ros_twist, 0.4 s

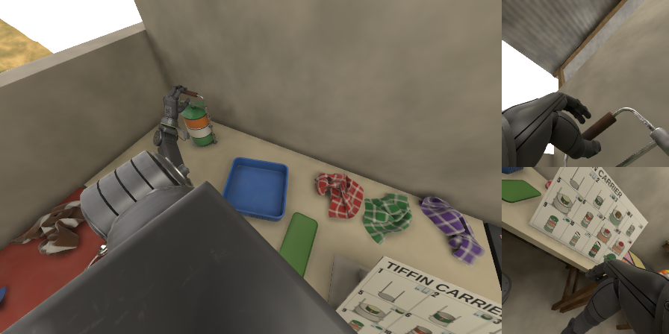R 59 -399 903, 0 0 -100, 100 0 0, 81, tips 13 -10 103, 18 89 104, 3 90 105, -11 90 102, -24 88 86. L 360 688 1066, 94 35 1, 3 -3 -100, 36, tips 12 -15 105, 20 -64 106, 5 -64 105, -8 -34 56, -18 -33 50. Base. Head 45 55. Camera 102 51 1459, 40 40 -82, 71 -71 0

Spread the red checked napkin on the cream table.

right_twist: {linear: {x: 0.000, y: 0.000, z: 0.000}, angular: {x: 0.00, y: 0.00, z: 0.00}}
right_gripper: {position: 0.081}
right_thumb: {thumb_x: 0.000, thumb_y: 0.000, thumb_z: 0.000}
right_index: {index_x: 0.000, index_y: 0.000, index_z: 0.000}
right_middle: {middle_x: 0.000, middle_y: 0.000, middle_z: 0.000}
right_ring: {ring_x: 0.000, ring_y: 0.000, ring_z: 0.000}
right_little: {little_x: 0.000, little_y: 0.000, little_z: 0.000}
left_twist: {linear: {x: -0.087, y: -0.032, z: 0.005}, angular: {x: 0.00, y: 0.00, z: 0.00}}
left_gripper: {position: 0.037}
left_thumb: {thumb_x: 0.000, thumb_y: 0.000, thumb_z: 0.000}
left_index: {index_x: 0.000, index_y: 0.000, index_z: 0.000}
left_middle: {middle_x: 0.000, middle_y: 0.000, middle_z: 0.000}
left_ring: {ring_x: 0.000, ring_y: 0.000, ring_z: 0.000}
left_little: {little_x: 0.000, little_y: 0.000, little_z: 0.000}
cmd_vel: {linear: {x: 0.000, y: 0.000}, angular: {z: 0.000}}
head: {pan: 0.00, tilt: 0.00}
